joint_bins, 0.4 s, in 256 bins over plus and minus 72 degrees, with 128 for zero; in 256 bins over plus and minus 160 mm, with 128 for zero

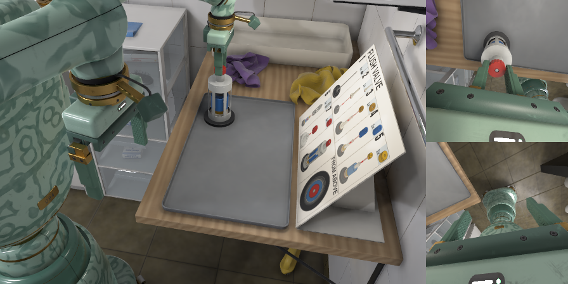R joints 132 21 -96 103 -94 108 -134, 409 -46 1123, 0 0 -100, 0 -100 0, 110. L joints 102 97 -88 113 130 -115 61, 356 503 979, 0 0 -100, 13 -99 0, 31. Torso joints 287. Base. Camera 683 -359 1503, -28 70 -65, 93 38 0

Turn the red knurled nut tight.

128 128 128 128 128 128 128 255 133 128 123 128 128 128 45 49 128 128 128 128
